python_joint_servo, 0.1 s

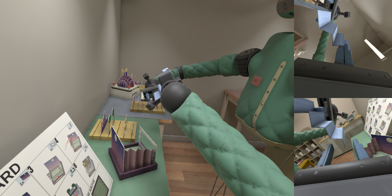R joints 57 57 -72 124 -20 27 -71, 609 -41 267, 0 100 1, 94 1 -34, 53. L joints 51 56 -53 130 -45 29 -116, 587 40 369, 1 -100 -1, 50 0 87, 0. Torso joints 714. Camera 694 681 519, -6 -94 -33, -100 3 8
right.servo_j([0.996, 1.003, -1.264, 2.156, -0.346, 0.471, -1.238])
right.gripper.move(0.053)
left.servo_j([0.890, 0.972, -0.929, 2.264, -0.793, 0.505, -2.033])
left.gripper.move(0.000)
torso.move(0.714)

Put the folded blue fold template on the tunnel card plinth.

right.servo_j([1.038, 1.018, -1.299, 2.176, -0.305, 0.453, -1.109])
right.gripper.move(0.074)
